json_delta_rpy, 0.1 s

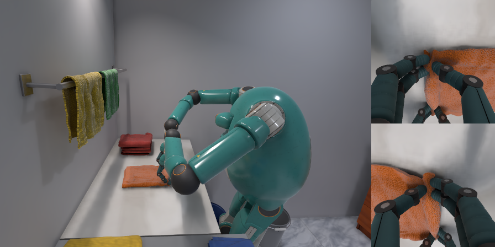R 428 -19 799, 5 8 -100, -95 -30 -7, 4, tips 0 -18 145, 12 3 147, -12 2 147. L 391 108 800, 9 -4 -100, 96 28 7, 2, tips 0 6 143, 12 -14 144, -12 -13 147. Base. Camera 170 946 1356, 16 -94 -29, -98 -19 6

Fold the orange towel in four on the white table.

{"right": {"grip": 0.00, "thumb": {"thumb_x": 0.0, "thumb_y": 7.2, "thumb_z": -3.6}, "index": {"index_x": 0.0, "index_y": -4.2, "index_z": -2.8}, "middle": {"middle_x": 0.0, "middle_y": -4.7, "middle_z": -2.3}}, "left": {"grip": 0.00}}
